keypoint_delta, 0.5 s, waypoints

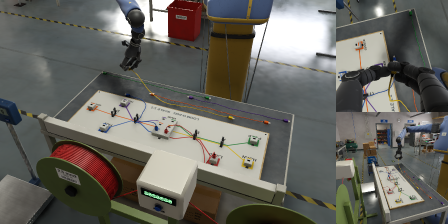R -242 957 1546, -30 95 13, 61 8 79, 0, tips 0 -13 160, 15 -1 156, -15 17 162. Base. Camera 1184, 0 64 76, 100 0 0

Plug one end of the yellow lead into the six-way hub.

R581464437521506466528510458t500516489i500496497m500479488
